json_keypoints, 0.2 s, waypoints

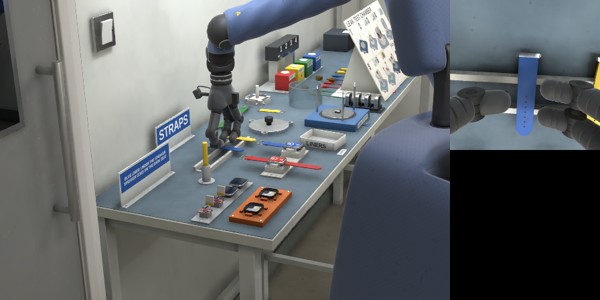R 902 -115 29, -1 0 -100, 49 -87 0, 27, tips 0 -26 159, 15 24 160, -15 24 160. Base. Camera -744 993 768, 77 -52 -36, -57 -82 -3
{"arm": {"points": [902.9, -115.6, 148.7, 890.7, -94.7, 28.8, 913.7, -136.1, 28.6], "thumb": [0.0, -25.8, 158.6], "index": [15.2, 24.3, 160.4], "middle": [-15.2, 24.0, 159.9]}, "base": [0.0, 0.0, 0.000]}

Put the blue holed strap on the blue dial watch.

{"arm": {"points": [902.9, -116.5, 146.4, 891.8, -98.1, 26.5, 912.3, -134.3, 26.3], "thumb": [0.0, -20.8, 157.6], "index": [15.2, 21.3, 159.4], "middle": [-15.2, 22.0, 159.9]}, "base": [0.1, 0.0, 0.000]}
